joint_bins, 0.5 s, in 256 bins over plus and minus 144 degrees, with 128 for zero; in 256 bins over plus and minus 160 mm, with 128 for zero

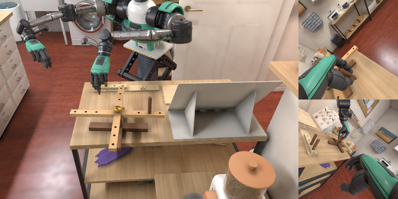R joints 92 38 -78 57 134 -69 -71, 632 -141 154, 6 33 -94, 17 93 34, 44, tips 15 17 125, 24 77 125, 6 77 125, -10 40 66, -21 39 59. L joints 115 45 -106 104 62 -80 89, 580 184 143, 3 0 -100, -89 -45 -2, 9, tips 15 -34 124, 24 -58 125, 6 -58 125, -10 -41 61, -22 -40 55. Torso joints 231. Base. Camera 1160 911 757, -64 -48 -61, -62 79 3

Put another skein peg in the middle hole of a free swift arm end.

128 128 128 128 128 128 128 117 128 128 128 128 128 128 128 128 128 128 128 128 128 128 128 126 121 130 105 130 135 115 0 128 130 129 128 128 128 128 128 128 128 127 128 128 128 127 128 128 128 128
